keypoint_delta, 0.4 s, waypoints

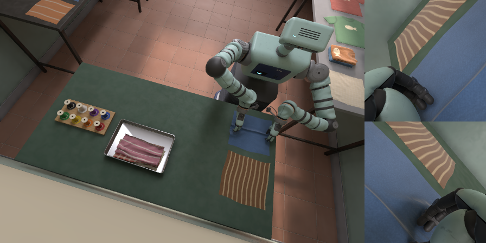R 403 961 419, -1 100 -4, -28 -4 -96, 24, tips 13 21 104, 17 57 105, 3 59 105. L 589 960 365, -1 100 -4, 28 4 96, 28, tips 13 -17 104, 18 -57 105, 3 -60 105. Base. Camera 1754, 7 91 42, 100 -8 0

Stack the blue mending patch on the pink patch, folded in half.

R500504498498499496500500505t501505499i500497500m500498500 L500503499495500485504500514t501492499i500503499m500504499
